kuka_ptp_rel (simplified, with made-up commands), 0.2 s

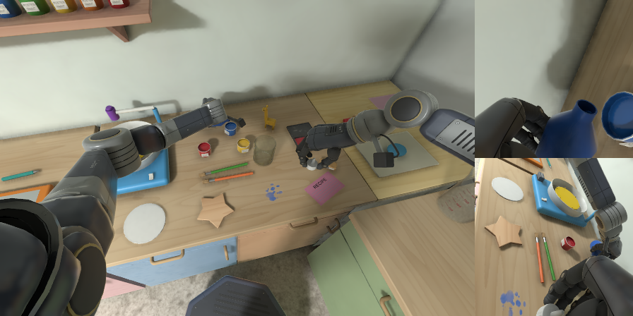R joints 50 90 -93 95 114 -58 -44, 462 -114 213, 1 0 -100, 15 99 0, 20, tips 16 28 124, 22 63 125, 4 64 126, -12 57 122, -28 60 109. L joints 23 65 -88 47 17 -50 48, 723 256 64, 16 40 -90, -98 -2 -18, 48, tips 16 -16 124, 21 -80 125, 3 -79 125, -13 -74 121, -27 -72 109. Torso joints 579. Camera 107 15 670, 58 12 -80, 20 -98 0

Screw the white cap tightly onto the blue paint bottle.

R: PTP_REL {A1 1.00, A2 -1.86, A3 2.95, A4 -8.93, A5 5.28, A6 -12.64, A7 -18.16}
R: GRIP(5.3)
L: PTP_REL {A1 -0.70, A2 -0.17, A3 -0.20, A4 -1.04, A5 -0.22, A6 0.10, A7 -0.01}
L: GRIP(33.0)
SET_torso({t1 3.5})
